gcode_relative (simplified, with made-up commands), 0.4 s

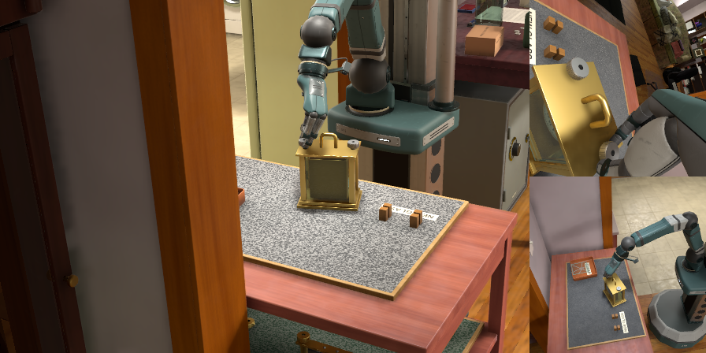R 631 192 160, 15 -29 -95, 71 69 -10, 10, tips 15 27 124, 15 61 125, 6 44 74. Base. Camera 2008 1217 897, -69 -58 -43, -62 78 -5

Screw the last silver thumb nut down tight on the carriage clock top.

G91 G1 X0.5 Y-1.9 Z0.1 A18.4 B15.8 C-36.8 S0.0
M100 (thumb) -0.1 4.4 -0.7
M100 (index) 0.5 -4.4 -1.2
M100 (middle) 0.1 0.2 -3.6
